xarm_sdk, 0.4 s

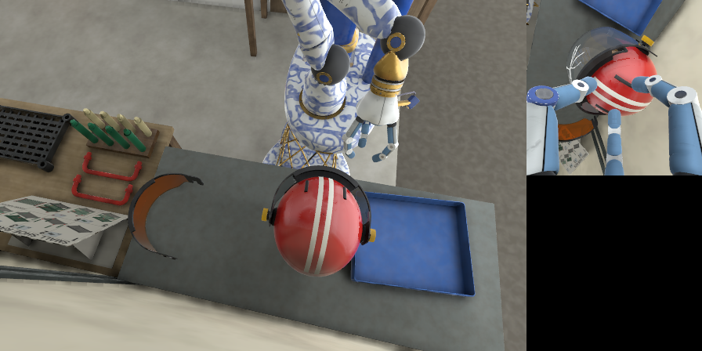R 352 104 370, 48 0 -88, 88 2 48, 48, tips 0 -32 146, 28 16 147, -28 16 147. Base. Camera 700 -40 1012, -35 -11 -93, -20 98 -4
arm.set_servo_cartesian([352.0, 104.1, 369.7, 151.4, 0.7, 90.8])
arm.set_gripper_position(288)
arm.move_thumb(0.0, -32.0, 146.3)
arm.move_index(27.9, 16.2, 146.6)
arm.move_middle(-27.5, 16.2, 146.5)
base.move(0.0, 0.0, 0.0)

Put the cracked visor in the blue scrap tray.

arm.set_servo_cartesian([351.6, 103.5, 370.0, 151.4, 0.7, 90.8])
arm.set_gripper_position(290)
arm.move_thumb(0.0, -32.2, 146.4)
arm.move_index(27.6, 15.8, 146.7)
arm.move_middle(-27.8, 16.4, 146.6)
base.move(-43.8, -50.7, 0.0)
